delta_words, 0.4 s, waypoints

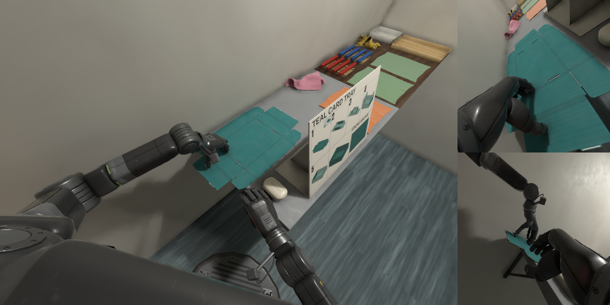R 50 589 235, -34 67 66, -31 -74 59, 30, tips 15 24 124, 21 70 125, 4 70 125, -12 71 122, -28 72 109. L -48 596 422, 1 100 1, -66 1 -76, 81, tips 15 1 125, 21 -95 125, 4 -96 125, -12 -97 122, -27 -94 107. Base. Head 14 52. Camera 1411, 0 80 60, 100 0 0

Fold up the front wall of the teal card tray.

R right 0 tipaway 0 open 1t500500500i500500500m500501500r500500500l500500500 L right 17 up 13 away 16 tipaway 0 open 1t500501500i500499500m500501500r500500500l499498499 B500500500
